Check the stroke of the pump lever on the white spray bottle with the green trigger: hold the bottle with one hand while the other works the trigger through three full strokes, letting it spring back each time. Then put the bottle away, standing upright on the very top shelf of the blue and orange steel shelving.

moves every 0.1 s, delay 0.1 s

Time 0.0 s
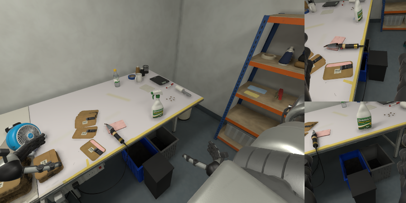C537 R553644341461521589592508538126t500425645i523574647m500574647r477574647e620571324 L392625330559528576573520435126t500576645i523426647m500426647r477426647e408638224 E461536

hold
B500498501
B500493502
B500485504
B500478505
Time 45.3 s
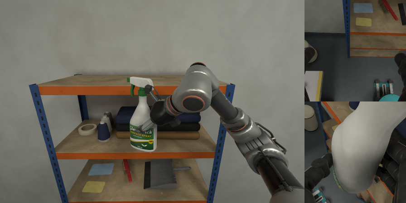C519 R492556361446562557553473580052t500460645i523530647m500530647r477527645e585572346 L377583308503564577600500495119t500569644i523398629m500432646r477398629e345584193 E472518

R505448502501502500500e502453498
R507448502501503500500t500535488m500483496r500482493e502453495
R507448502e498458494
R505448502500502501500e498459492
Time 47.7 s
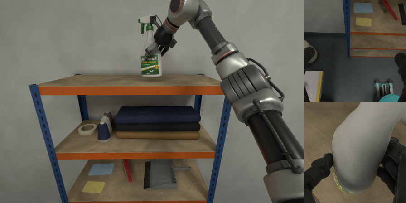C519 R498499420456564563564473572052t500461644i523531648m500531647r477527644e562522341 L377583308503564577600500495119t500569644i523398629m500432646r477398629e345584193 E472518

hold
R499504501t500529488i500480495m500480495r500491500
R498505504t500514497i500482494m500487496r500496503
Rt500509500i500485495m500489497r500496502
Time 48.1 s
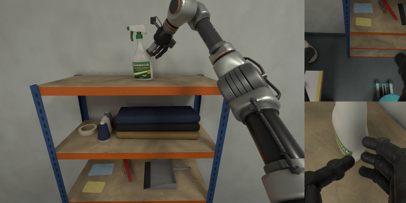C519 R498498423457563564564472571003t500493634i523516645m500514644r477511639e560522342 L377583308503564577600500495119t500569644i523398629m500432646r477398629e345585194 E472518

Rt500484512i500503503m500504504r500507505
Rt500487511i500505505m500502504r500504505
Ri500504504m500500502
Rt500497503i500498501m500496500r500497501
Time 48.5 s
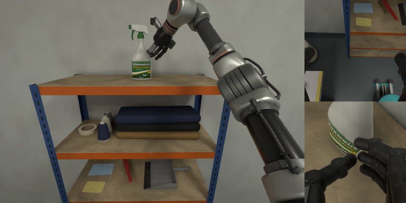C519 R498499423457563564564472571004t500490641i523509645m500512646r477514646e560522341 L377583308504564577600500495119t500569644i523398629m500432646r477398629e345584193 E472518

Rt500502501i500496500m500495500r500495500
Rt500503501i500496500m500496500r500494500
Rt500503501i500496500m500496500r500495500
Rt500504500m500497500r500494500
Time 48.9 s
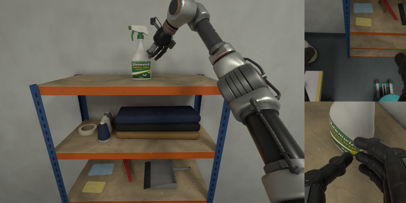C519 R498499423457563564564472571002t500488644i523507646m500507647r477510647e560522341 L377583308504564577600500495119t500569644i523398629m500432646r477398629e345584193 E472518

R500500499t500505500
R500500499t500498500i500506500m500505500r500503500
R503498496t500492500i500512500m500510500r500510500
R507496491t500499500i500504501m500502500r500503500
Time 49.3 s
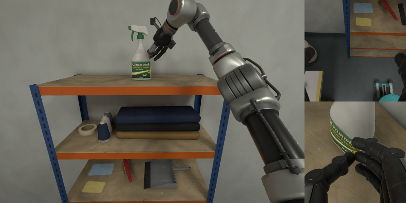C519 R498499423457563564564472571000t500490645i523505646m500507647r477506647e560522342 L377583308504564577600500495119t500569644i523398629m500432646r477398629e345584193 E472518

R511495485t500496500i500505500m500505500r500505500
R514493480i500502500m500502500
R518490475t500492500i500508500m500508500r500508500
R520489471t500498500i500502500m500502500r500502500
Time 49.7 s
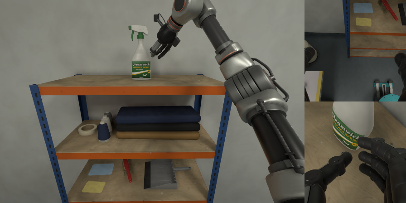C519 R503497417457563564565472571009t500486645i523513647m500513647r477513647e566523341 L377583308504564577600500495119t500569644i523398629m500432646r477398629e345584193 E472518

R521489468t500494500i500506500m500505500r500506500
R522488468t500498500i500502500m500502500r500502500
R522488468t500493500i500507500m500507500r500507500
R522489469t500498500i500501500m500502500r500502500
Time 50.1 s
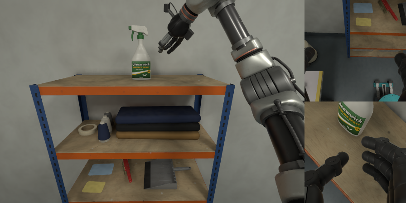C519 R512492403457563565565472571020t500481645i523518647m500518647r477518647e577523338 L377583308504564577600500495119t500569644i523398629m500432646r477398629e345584193 E472518

R518491474t500493500i500506500m500506500r500506500
R513493481t500489500i500510500m500510500r500510500
R506496490t500485500i500515500m500515500r500515500
R501499497t500482500i500517500m500517500r500517500
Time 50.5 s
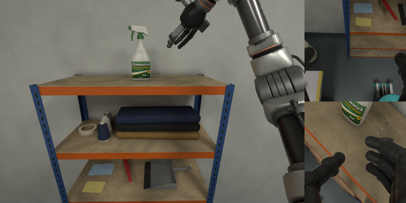C519 R520488392457563564565472571033t500474645i523525647m500525647r477525647e583522336 L377583308504564577600500495119t500569644i523398629m500432646r477398629e345584193 E472518

Rt500481500i500518500m500518500r500518500
Rt500483500i500516500m500516500r500516500
Rt500489499
hold
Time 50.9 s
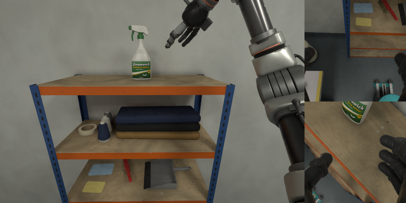C519 R520487391457563564564472571074t500454646i523545647m500546647r477546647e584522335 L377583308504564577600500495119t500569644i523398629m500432646r477398629e345584193 E472518

R500500500
hold
hold
hold
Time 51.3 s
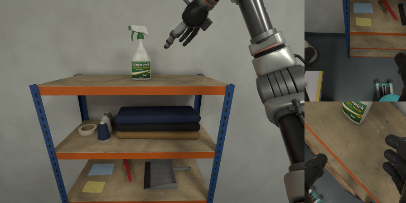C519 R520487391457563564564472571084t500448645i523550647m500550647r477550647e584522335 L377583308504564577600500495119t500569644i523398629m500432646r477398629e345584193 E472518

hold
hold
hold
hold
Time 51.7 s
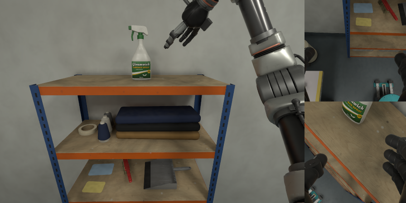C519 R520487391457563564564472571085t500448645i523550647m500550647r477550647e584522335 L377583308504564577600500495119t500569644i523398629m500432646r477398629e345584193 E472518

hold
hold
hold
hold
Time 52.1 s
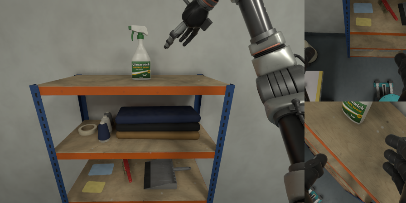C519 R520487391457563564564472571085t500448645i523550647m500550647r477550647e584522335 L377583308504564577600500495119t500569644i523398629m500432646r477398629e345584193 E472518

done
